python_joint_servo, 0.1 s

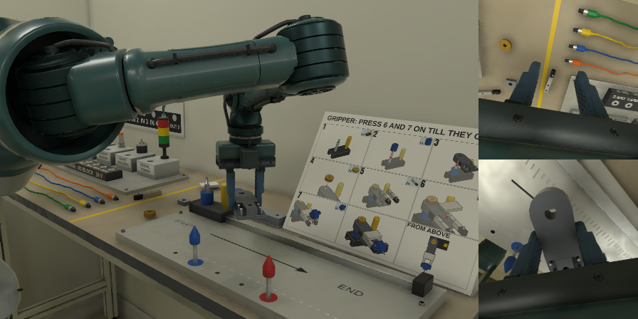R joints 102 43 -111 110 -85 75 8, 427 -176 95, -1 0 -100, 83 -56 -1, 44. L joints 98 68 -87 125 97 -96 57, 363 270 183, 0 1 -100, 0 100 1, 46. Torso joints 402. Base. Camera -199 -776 388, 69 68 -23, 70 -71 0
right.servo_j([1.783, 0.754, -1.946, 1.912, -1.490, 1.311, 0.144])
right.gripper.move(0.044)
left.servo_j([1.705, 1.183, -1.527, 2.176, 1.701, -1.684, 1.003])
left.gripper.move(0.046)
torso.move(0.402)
base.move(0.000, 0.000, 0.000)

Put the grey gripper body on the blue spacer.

right.servo_j([1.795, 0.618, -1.901, 1.842, -1.435, 1.335, 0.508])
right.gripper.move(0.034)
left.servo_j([1.704, 1.184, -1.527, 2.176, 1.701, -1.683, 1.002])
